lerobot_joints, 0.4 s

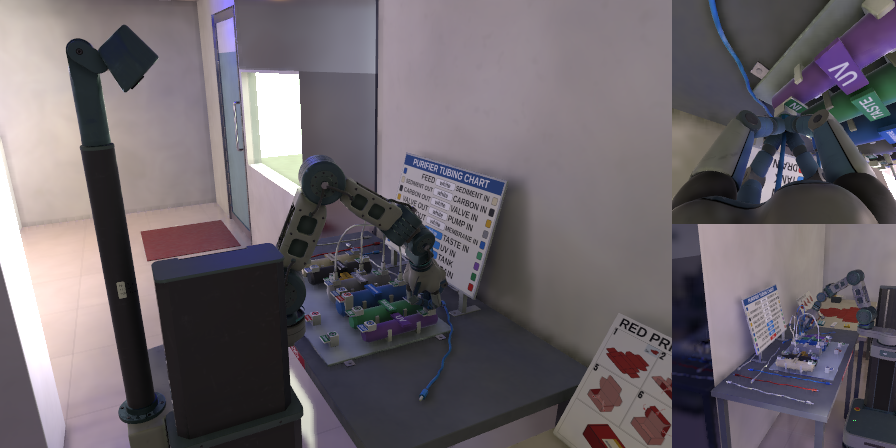R joints 100 4 15 118 -25 26 -86, 52 -594 93, 29 -39 -87, 95 1 32, 5, tips 0 -9 155, 12 0 157, 0 15 157, -14 0 158. Torso joints 572. Base. Camera -966 128 728, 87 -38 -32, -41 -91 -2
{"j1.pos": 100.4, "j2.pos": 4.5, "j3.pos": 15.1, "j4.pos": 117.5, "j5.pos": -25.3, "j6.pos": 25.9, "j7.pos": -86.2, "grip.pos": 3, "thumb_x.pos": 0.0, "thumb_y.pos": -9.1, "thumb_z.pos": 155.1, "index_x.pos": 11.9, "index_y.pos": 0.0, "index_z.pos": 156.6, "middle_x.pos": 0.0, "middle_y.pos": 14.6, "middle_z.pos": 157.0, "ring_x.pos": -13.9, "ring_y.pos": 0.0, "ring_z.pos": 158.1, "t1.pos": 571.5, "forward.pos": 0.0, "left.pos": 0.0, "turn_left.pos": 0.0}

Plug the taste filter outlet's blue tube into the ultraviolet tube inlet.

{"j1.pos": 100.0, "j2.pos": 4.4, "j3.pos": 14.9, "j4.pos": 116.6, "j5.pos": -24.8, "j6.pos": 27.8, "j7.pos": -85.5, "grip.pos": 5, "thumb_x.pos": 0.0, "thumb_y.pos": -16.2, "thumb_z.pos": 156.7, "index_x.pos": 15.0, "index_y.pos": 0.0, "index_z.pos": 156.2, "middle_x.pos": 0.0, "middle_y.pos": 15.6, "middle_z.pos": 156.5, "ring_x.pos": -14.8, "ring_y.pos": 0.0, "ring_z.pos": 156.6, "t1.pos": 571.1, "forward.pos": -0.2, "left.pos": 0.0, "turn_left.pos": 0.0}
